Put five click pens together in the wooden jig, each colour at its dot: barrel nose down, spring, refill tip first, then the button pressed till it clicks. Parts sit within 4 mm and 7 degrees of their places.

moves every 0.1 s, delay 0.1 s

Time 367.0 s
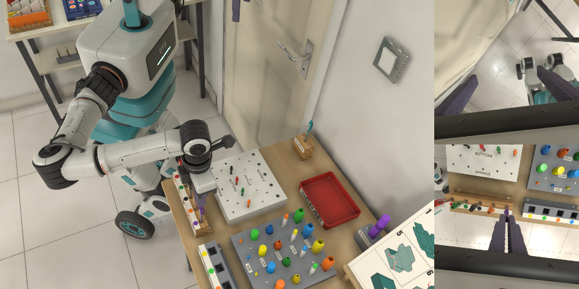C552 R489715372500600500538500407006e415660363 L522679546500600500468500405128e483633607

R499516500
R499520499
R500519499
R500516500
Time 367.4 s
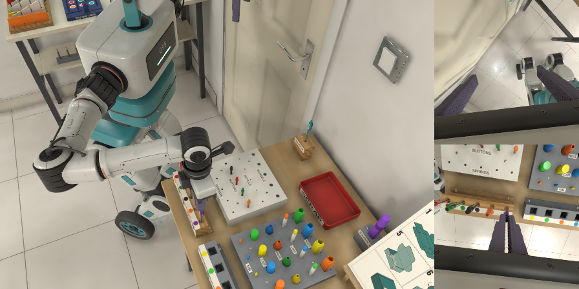C552 R488722371500600500538500407006e414662362 L522679546500600500468500405128e483633607

R499514500
R499515500
R498514499
hold
hold
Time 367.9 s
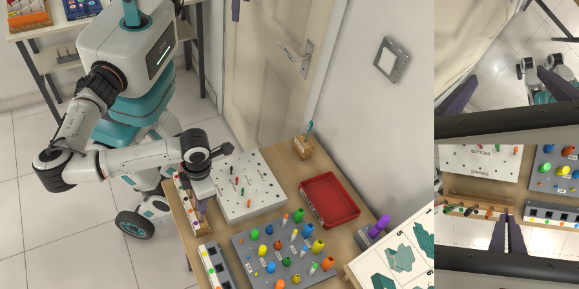C552 R489722372501600499538499407006e414663362 L521680546500600500468500405128e483633607

R498502499
R498492499
R499490499
hold
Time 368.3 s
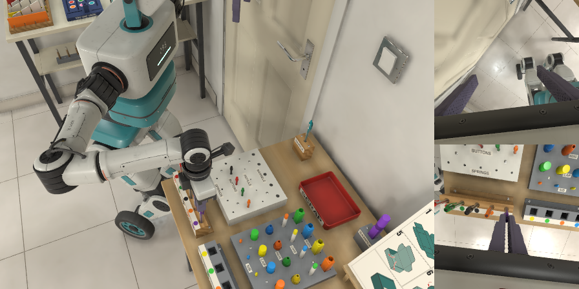C552 R488721371500600500538500407006e414663362 L522680546500600500468500405128e483633607

hold
hold
R500504500
R500508500
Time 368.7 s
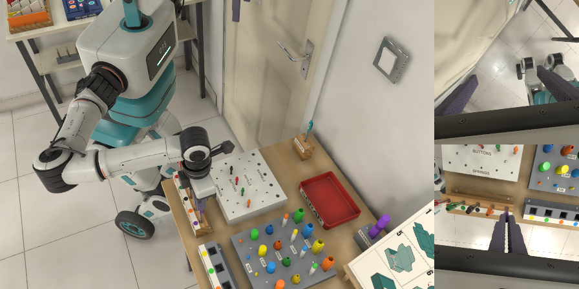C552 R488720371500600500538500407006e414663362 L522679546500600500468500405128e483633607

R500507500
hold
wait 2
R500500500500500500517
hold
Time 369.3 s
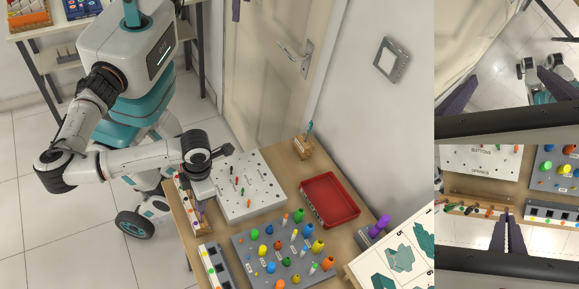C552 R488722371500600500538500407006e414663362 L522679546500600500468500405128e483633607

hold
hold
hold
hold
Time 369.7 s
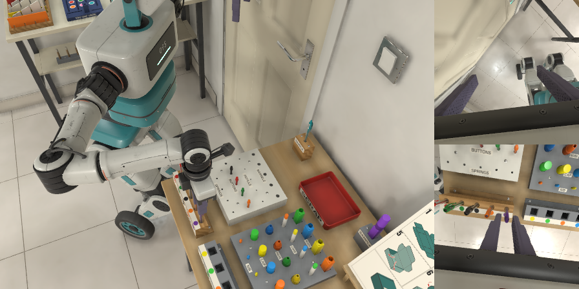C552 R488722371500600500538500407023e414663362 L522679546500600500468500405128e483633607

R501490502
R503480507e505488503
R511482521
R518490534
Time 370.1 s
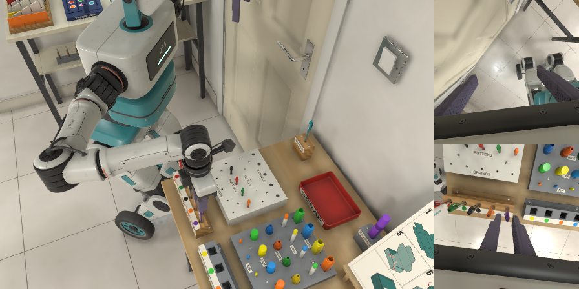C552 R489718373500600500538500407023e415661363 L522679546500600500468500405128e483633607

R522497542
R523500545
R523502545e532483512
R523503545e532484514
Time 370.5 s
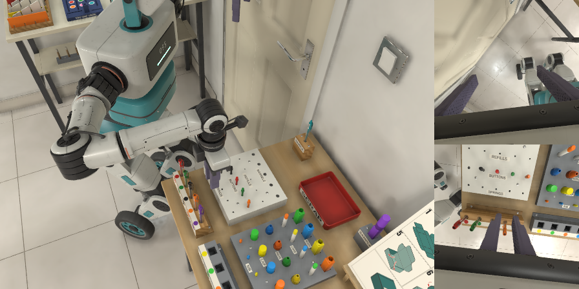C552 R498715390500600499538500407023e427654366 L522679546500600500468500405128e483633607

R523506544e533488515
R522512542e533492516
R518525534
R512536524
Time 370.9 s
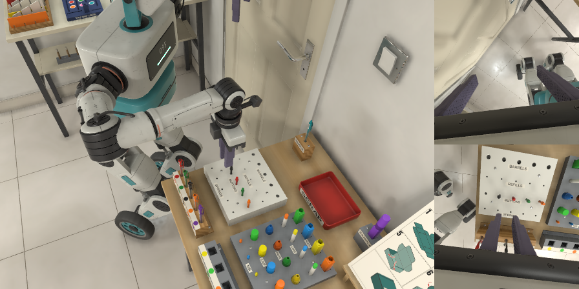C552 R508718409499600499538500407023e443648373 L522679546500600500468500405128e483633607

R506539513
R502536504
R501529501
R500520500
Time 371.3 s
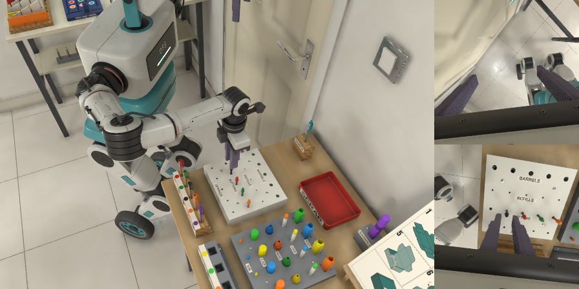C552 R511734416499600500538500407023e451653375 L522679546500600500468500405128e483633607

R500511500
hold
hold
hold
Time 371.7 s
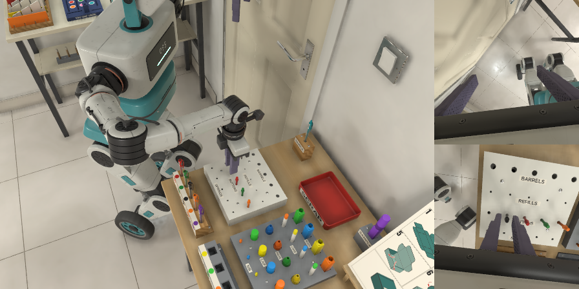C552 R511740417500600500538500407023e452655374 L522679546500600500468500405128e483633607

R500499499500500500477
hold
R500500500
hold
hold
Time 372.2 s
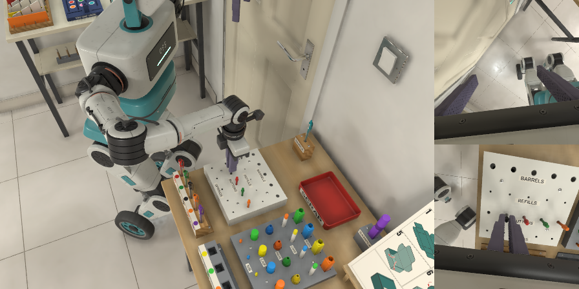C552 R511740416500600500538500407007e451655374 L522679546500600500468500405128e483633607

hold
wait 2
R500490500
R500478500e496489502
R500465500e494484503
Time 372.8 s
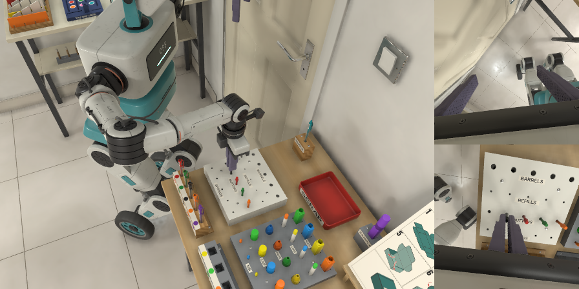C552 R511737416500600500538500407006e451655374 L522679546500600500468500405128e483633607

R499457500e493483504
R499452499e492483504
R496451497e491483504
R489454492e484485500
